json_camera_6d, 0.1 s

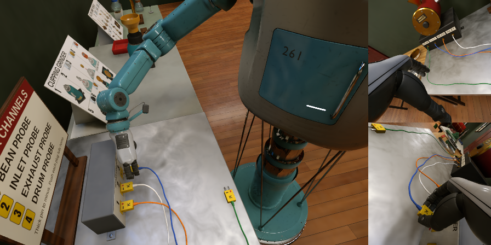R -156 144 641, 3 71 71, 23 69 -69, 19, tips 16 28 124, 21 62 126, 4 62 125. L 237 209 265, 9 69 72, 69 -56 46, 96, tips 15 12 123, 21 -106 124, 4 -106 125. Base. Camera 600, -9 -69 -72
{"right": {"position": [-0.156, 0.144, 0.641], "rotation": [0.973, -0.179, 0.143, 0.227, 0.685, -0.692], "gripper": 0.019, "thumb": [0.016, 0.028, 0.124], "index": [0.021, 0.062, 0.126], "middle": [0.004, 0.062, 0.125]}, "left": {"position": [0.237, 0.209, 0.265], "rotation": [-0.719, -0.455, 0.526, 0.690, -0.561, 0.457], "gripper": 0.096, "thumb": [0.015, 0.012, 0.123], "index": [0.021, -0.106, 0.124], "middle": [0.004, -0.106, 0.125]}, "base": [0.000, 0.000, 0.000]}

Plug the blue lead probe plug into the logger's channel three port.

{"right": {"position": [-0.166, 0.146, 0.639], "rotation": [0.971, -0.185, 0.149, 0.236, 0.683, -0.691], "gripper": 0.004, "thumb": [0.018, 0.056, 0.113], "index": [0.020, 0.043, 0.118], "middle": [0.004, 0.052, 0.121]}, "left": {"position": [0.237, 0.209, 0.265], "rotation": [-0.719, -0.455, 0.526, 0.690, -0.561, 0.457], "gripper": 0.096, "thumb": [0.015, 0.012, 0.123], "index": [0.021, -0.106, 0.124], "middle": [0.004, -0.106, 0.125]}, "base": [0.000, 0.000, 0.000]}
